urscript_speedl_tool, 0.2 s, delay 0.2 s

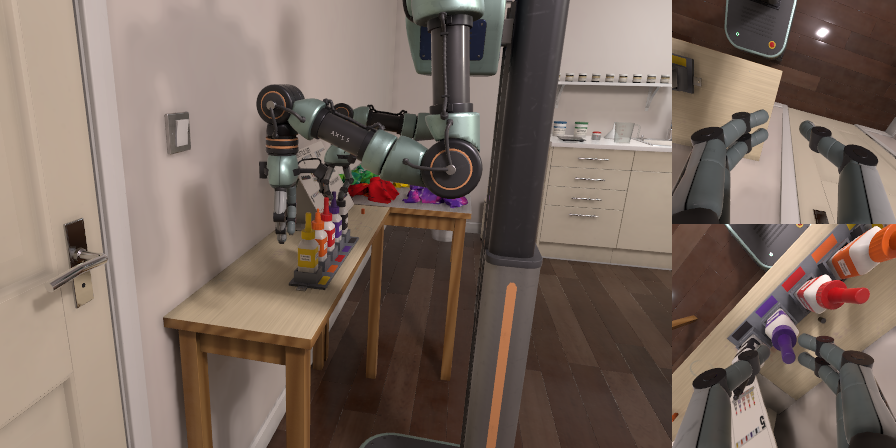R 4 334 1444, -7 100 -7, -81 -10 -58, 30, tips 0 -24 146, 12 23 147, -12 23 147. L -94 279 889, 0 100 0, -2 0 -100, 34, tips 0 26 145, 12 -25 146, -12 -25 146. Base. Camera 513, 1 28 96, 100 -2 0

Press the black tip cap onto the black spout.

speedl(in_tool([-0.009, 0.025, -0.090, 0.02, -0.01, 0.16]), a=5) # right
rq_move(194) # right
set_thumb([0.000, 0.000, 0.000]) # right
set_index([0.000, 0.000, 0.000]) # right
set_middle([0.000, 0.000, 0.000]) # right
speedl(in_tool([0.000, 0.000, 0.000, 0.00, 0.00, 0.00]), a=5) # left
rq_move(186) # left
set_thumb([0.000, 0.000, 0.000]) # left
set_index([0.000, 0.000, 0.000]) # left
set_middle([0.000, 0.000, 0.000]) # left
set_base([0.000, 0.000, 0.00])
